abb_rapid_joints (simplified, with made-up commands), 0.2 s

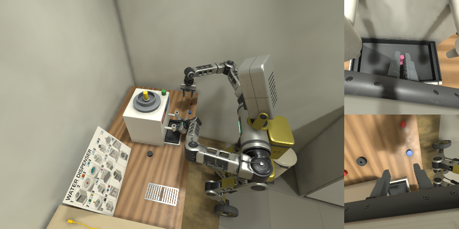R joints 103 72 -100 101 -86 92 -60, 419 -381 184, -1 0 -100, -100 3 1, 50. L joints 81 -9 -112 82 -146 71 -79, 482 -143 60, 71 -15 -69, -20 -98 0, 9. Torso joints 350. Base. Camera 357 568 1066, 13 -64 -76, -98 -18 -1
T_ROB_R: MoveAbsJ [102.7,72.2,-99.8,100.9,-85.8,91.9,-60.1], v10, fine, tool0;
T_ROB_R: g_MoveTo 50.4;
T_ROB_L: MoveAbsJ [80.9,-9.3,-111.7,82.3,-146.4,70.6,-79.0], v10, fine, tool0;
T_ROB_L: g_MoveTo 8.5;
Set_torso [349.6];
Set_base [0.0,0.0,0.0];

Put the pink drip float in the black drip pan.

T_ROB_L: MoveAbsJ [81.0,-9.0,-112.0,82.7,-146.8,70.7,-78.7], v10, fine, tool0;
T_ROB_L: g_MoveTo 0.0;
